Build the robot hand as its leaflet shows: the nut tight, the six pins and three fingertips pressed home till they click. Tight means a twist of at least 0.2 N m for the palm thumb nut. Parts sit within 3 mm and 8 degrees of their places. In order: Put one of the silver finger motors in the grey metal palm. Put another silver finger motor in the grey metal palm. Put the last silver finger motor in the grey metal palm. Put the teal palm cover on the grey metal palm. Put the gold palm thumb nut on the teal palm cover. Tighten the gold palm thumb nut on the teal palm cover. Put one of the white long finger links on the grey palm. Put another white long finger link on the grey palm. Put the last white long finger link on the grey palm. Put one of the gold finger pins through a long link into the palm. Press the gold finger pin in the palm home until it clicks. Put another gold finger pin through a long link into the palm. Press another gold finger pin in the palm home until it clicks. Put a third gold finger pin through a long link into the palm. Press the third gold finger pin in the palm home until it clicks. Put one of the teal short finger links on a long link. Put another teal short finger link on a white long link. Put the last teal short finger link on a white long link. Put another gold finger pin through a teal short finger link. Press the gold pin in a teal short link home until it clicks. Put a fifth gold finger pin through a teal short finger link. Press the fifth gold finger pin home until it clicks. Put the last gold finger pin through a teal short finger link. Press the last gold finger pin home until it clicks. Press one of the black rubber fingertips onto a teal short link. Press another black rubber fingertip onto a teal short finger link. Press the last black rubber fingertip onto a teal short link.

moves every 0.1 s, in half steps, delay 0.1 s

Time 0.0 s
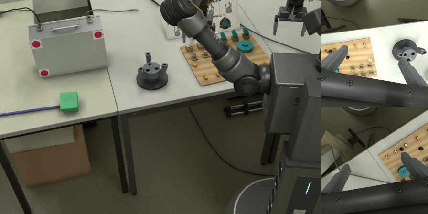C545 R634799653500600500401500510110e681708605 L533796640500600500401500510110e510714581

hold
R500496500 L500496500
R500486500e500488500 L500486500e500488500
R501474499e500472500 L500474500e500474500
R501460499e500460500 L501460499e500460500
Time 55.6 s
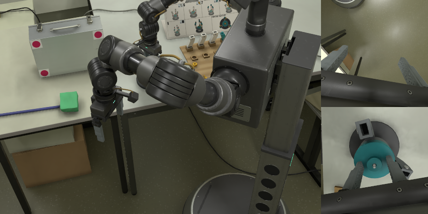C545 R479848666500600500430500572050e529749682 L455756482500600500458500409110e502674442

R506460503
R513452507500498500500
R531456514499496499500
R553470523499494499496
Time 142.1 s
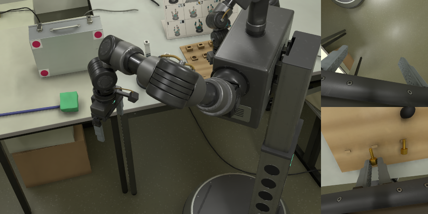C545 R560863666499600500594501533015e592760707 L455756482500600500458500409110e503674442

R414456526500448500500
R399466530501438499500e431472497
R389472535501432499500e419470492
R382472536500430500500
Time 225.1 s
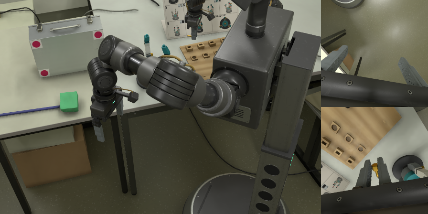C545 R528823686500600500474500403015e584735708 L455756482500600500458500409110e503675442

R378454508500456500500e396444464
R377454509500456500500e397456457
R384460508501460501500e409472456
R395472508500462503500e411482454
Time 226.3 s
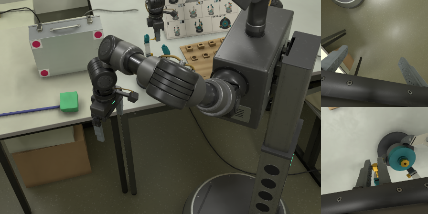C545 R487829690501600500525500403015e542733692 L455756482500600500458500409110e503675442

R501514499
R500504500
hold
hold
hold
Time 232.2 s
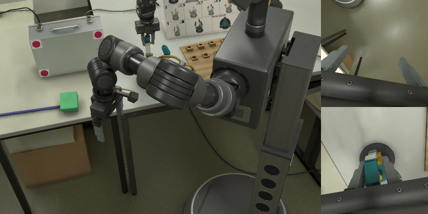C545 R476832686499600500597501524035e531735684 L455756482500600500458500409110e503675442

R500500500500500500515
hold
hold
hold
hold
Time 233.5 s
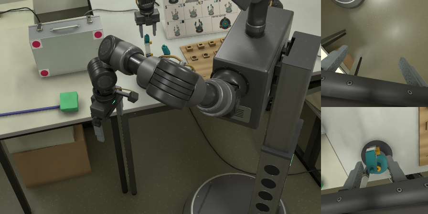C545 R476818686499600500597501524050e534727685 L454756482500600500458500409110e503675442

R554456499500500497486
R582488501
R603510502500498500500
R617530502
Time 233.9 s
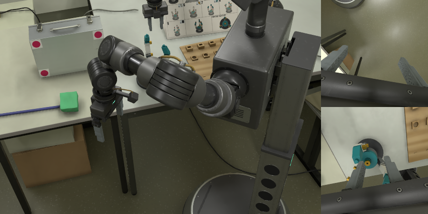C545 R489811686500600500597500524037e544720690 L454756482500600500458500409110e503675442

R622536501
R624540501e596524545
R623542499499498499500e597522538
R624542498
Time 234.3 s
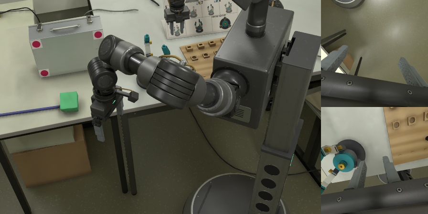C545 R514818686499600500597501525036e565724702 L455756482500600500458500409110e503675442

R626544499
R626542499
R624542501499498499500
R624542501
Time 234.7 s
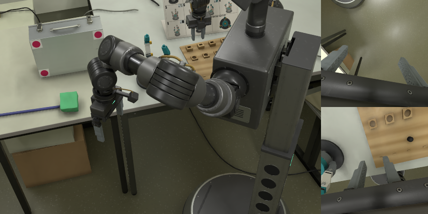C545 R539827685499600500597501526036e586731708 L455756482500600500458500409110e503675442

R623542499
R623542499501498499500
R624542498
R624542498500498500500
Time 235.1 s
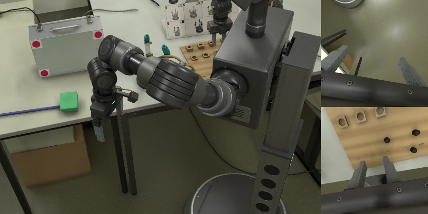C545 R561835685500600500596500527036e612740708 L455756482500600500458500409110e503675442

R624542501e638534452
R624542501e632516441
R624540501e625506431
R623542499500498500500e620506421
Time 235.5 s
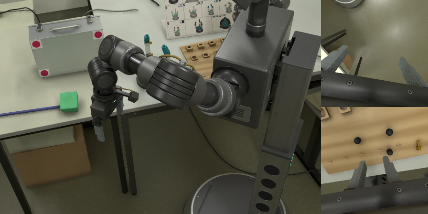C545 R587843685500600499596500528036e640747698 L455756482500600500458500409110e503675442

R622542501e614506413
R619544501e595506413
R607546498e581508419
R582546499
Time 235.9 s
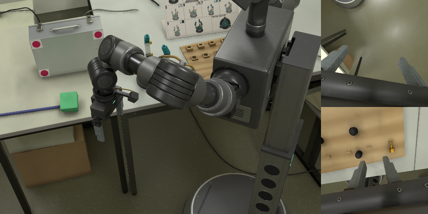C545 R615853685500600499596500528036e663748681 L455756482500600500458500409110e503675442

R561544500
R533534501
R514524500
R503514500
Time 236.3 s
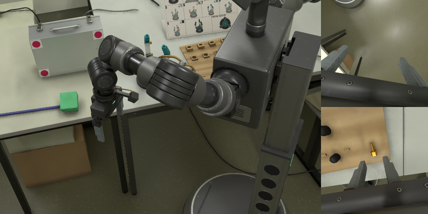C545 R625862685500600499596500528036e670751672 L455756482500600500458500409110e503675442

hold
R500500500
hold
R500500500500498500500
R500508500
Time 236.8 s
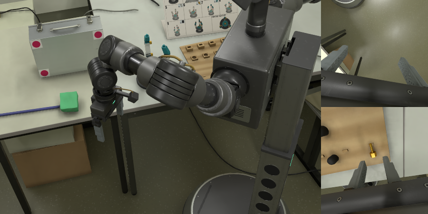C545 R626863685500600500596500528036e670751672 L455756482500600500458500409110e503675442

R499520501
R497530503e496526501
R497536500501500499500e505550483
R500530500e516564463
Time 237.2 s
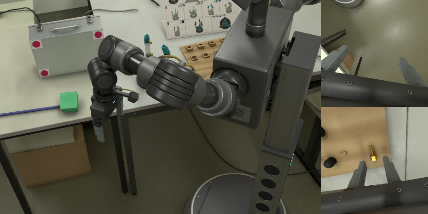C545 R625867685500600500596500529036e669754673 L455756482500600500458500409110e503675442

R499520499e519560457
R499510499e512540470
R499504499e505514489
R500500500500500500500
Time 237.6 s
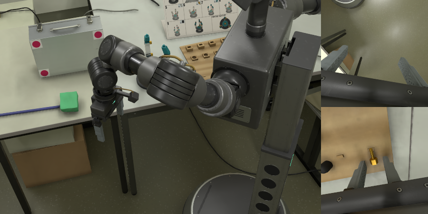C545 R625871685500600500596500529036e672765666 L455756482500600500458500409110e503675442

R500500500500500500464
hold
R500500500
hold
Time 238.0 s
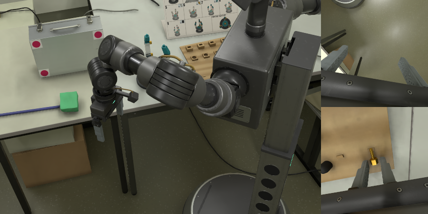C545 R625871685500600500596500529018e672766666 L455756482500600500458500409110e503675442

hold
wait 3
R500488500
R499476499
R493458499
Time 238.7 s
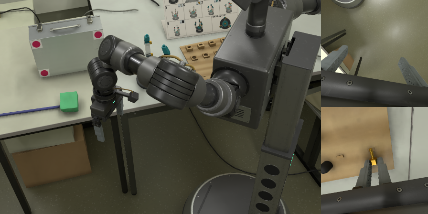C545 R625870685500600500596500529015e672765666 L455756482500600500458500409110e503675442

R482446499500502500500
R459438499500504500500
R435438498500506500500e466476550
R408444497499510499500
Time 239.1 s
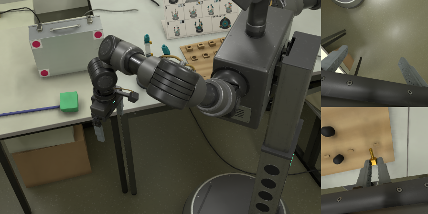C545 R621860684500600501596500528015e671758669 L455756482500600500458500409110e503675442

R390452496500512500500e403462606
R380456495500512500500e373444620
R377458489500514500500e353446612
R375460485497514500500
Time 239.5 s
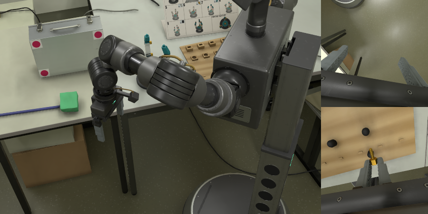C545 R600849684500600501598500521015e653750689 L455756482500600500458500409110e503675442

R377460481497514500500
R375456482500514500500
R378456480500516500500
R378454477500516500500
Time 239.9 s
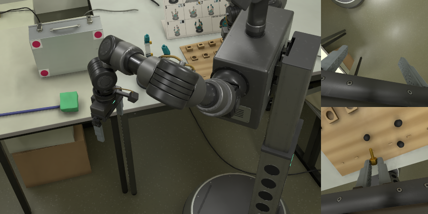C545 R578842681500600500599500512015e624746705 L455756482500600500458500409110e503675442

R381454471500514500500e355468518 Le499500501
R382454467501514501500
R383454462501516501500e361454494
R386452457500516500500e361444480
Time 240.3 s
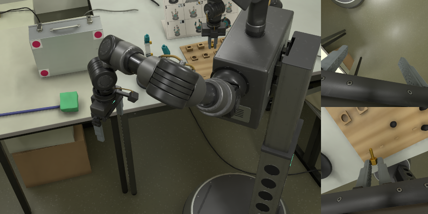C545 R553833676500600500600500502015e594740709 L455756482500600500458500409110e503675442

R389452454500514500500
R390452450500514500500
R392452445500516500500e385446453
R393452441499516501500e391438443
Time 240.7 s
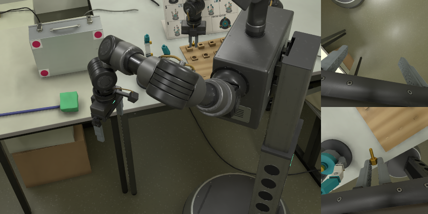C545 R527822666500600501599500490015e567730704 L455756482500600500458500409110e503675442

R396454441499516501500
R406462442500514500500
R416474446500512500500
R434500459500510500500
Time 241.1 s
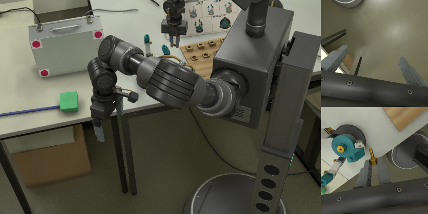C545 R508814656500600500598500480015e546720692 L455756482500600500458500409110e503675442

R453526471
R477556486500504503500
R491574494e477546492
R500576500
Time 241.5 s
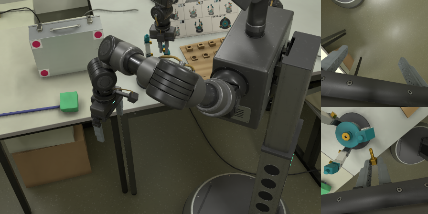C545 R495817648501600500596500474015e535724685 L454756482500600500458500409110e503675442

R500566500
R501548501
R500532500e496532499
R500514500500500500500e501520504
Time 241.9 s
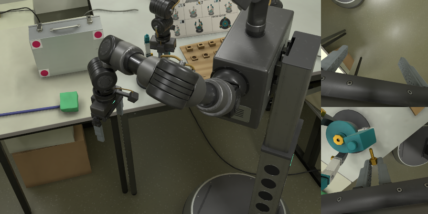C545 R495830647500600500596500473015e533733685 L455756482500600500458500409110e503675442

hold
hold
hold
R501500501
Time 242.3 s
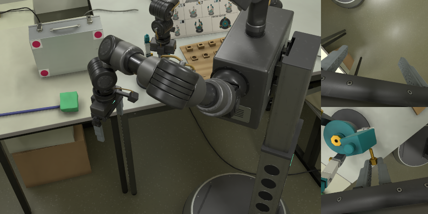C545 R495832647500600500596500473015e533735685 L455756482500600500458500409110e503675442

R501500504
R503502506
R504502510
R504500510
R504500510
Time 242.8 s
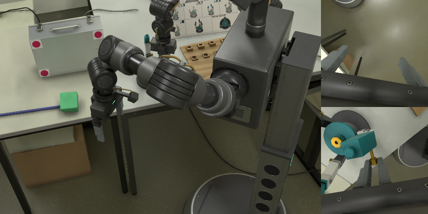C545 R495833648500600500596500473015e533736686 L455756482500600500458500409110e503675442

R504500510
R503500511
R503498511497500500500
R503498511496502501500
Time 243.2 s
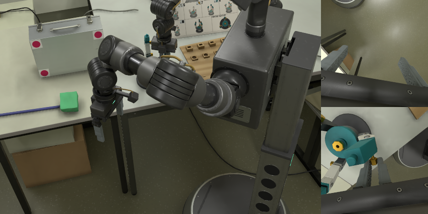C545 R496833651500600500596500473015e535736687 L455756482500600500458500409110e503675442

R503498511496502501500
R503500511497500500500
R503500511
R503500511
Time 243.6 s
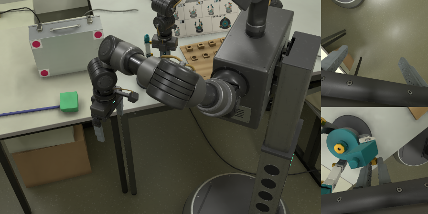C545 R496832652499600497596500473015e538736689 L455756482500600500458500409110e503675442

R504502513
hold
hold
R500500503500500500500
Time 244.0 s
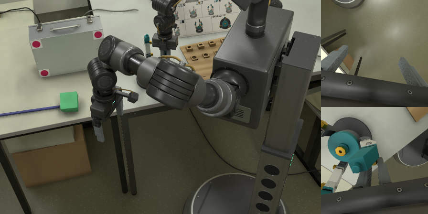C545 R497832654500600497596500473015e539736690 L455756482500600500458500409110e503675442

hold
hold
R500502500504500499500
R499504496507500498540
R499502496506500500540
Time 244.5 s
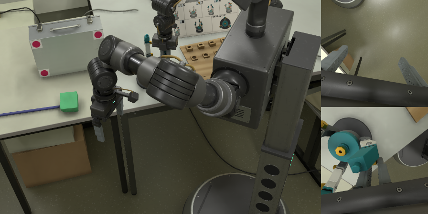C545 R497832654500600498596500473015e539736690 L455756482500600500458500409110e503675442

R500502497503500500540
R500500500500500500540
R500500500500500500535
hold
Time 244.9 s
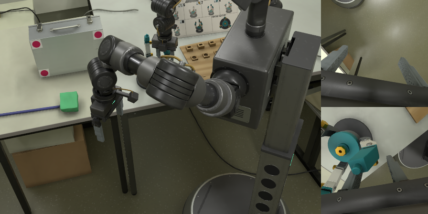C545 R496833654500600500596500472057e537736689 L454756482500600500458500409110e503675442

hold
hold
R501500501500492500500
R504498507500456500500
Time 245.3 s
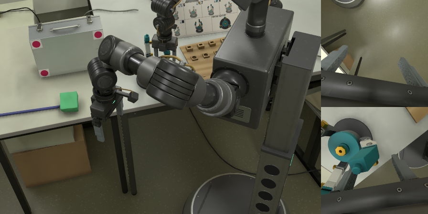C545 R496833654500600501596500473072e537736689 L455756482500600500458500409110e503675442

R507496515500416500500e510482507
R507496521499396499500e510476504
R506496523499390499500
R503496520500390500500
